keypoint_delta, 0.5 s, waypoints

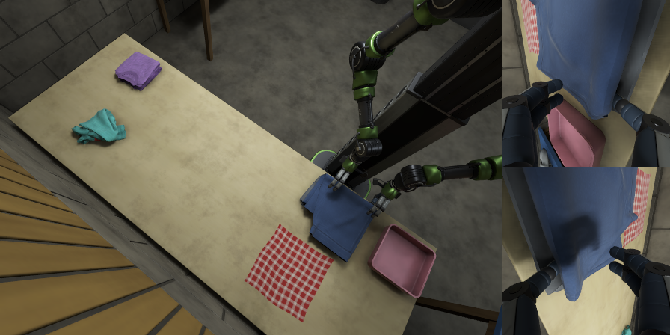R 469 1042 322, -43 69 -57, -42 -72 -55, 62, tips 0 -39 145, 12 40 147, -12 40 147. L 630 1044 207, -44 69 -58, 41 73 55, 59, tips 0 36 145, 12 -40 146, -12 -40 147. Base. Camera 1113, 8 93 35, 100 -8 0

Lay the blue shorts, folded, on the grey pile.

R502499504504506504498496496t500493500m500500500 L503498501510515512493486489t500521500i500500501m500500500 B500500500
